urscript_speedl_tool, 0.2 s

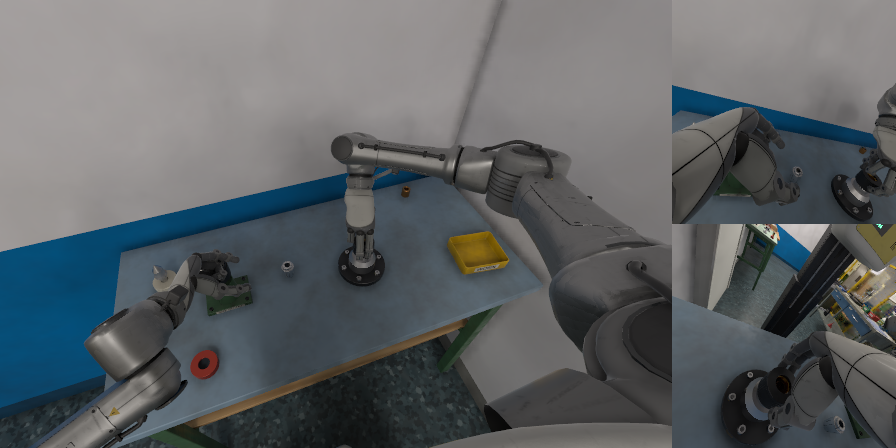R 70 631 499, 1 100 0, -6 0 -100, 56, tips 13 13 134, 26 86 136, 7 86 135, -11 46 61. L -198 547 354, 69 59 41, 51 1 -86, 37, tips 13 -14 134, 16 -88 135, 7 -47 80, -11 -43 71. Base. Head -20 48. Camera 738, 0 75 67, 100 0 0

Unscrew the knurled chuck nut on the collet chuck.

speedl(in_tool([0.000, 0.001, 0.002, -0.02, -0.01, 1.82]), a=5) # right
rq_move(91) # right
set_thumb([-0.001, -0.009, 0.000]) # right
set_index([-0.004, 0.010, 0.000]) # right
set_middle([0.000, 0.010, 0.000]) # right
set_ring([0.000, -0.005, 0.020]) # right
speedl(in_tool([0.000, 0.000, 0.000, 0.00, 0.00, 0.00]), a=5) # left
rq_move(164) # left
set_thumb([0.000, 0.000, 0.000]) # left
set_index([0.000, 0.000, 0.000]) # left
set_middle([0.000, 0.000, 0.000]) # left
set_ring([0.000, 0.000, 0.000]) # left
set_base([0.000, 0.000, 0.00])
set_head([0.00, 0.00])
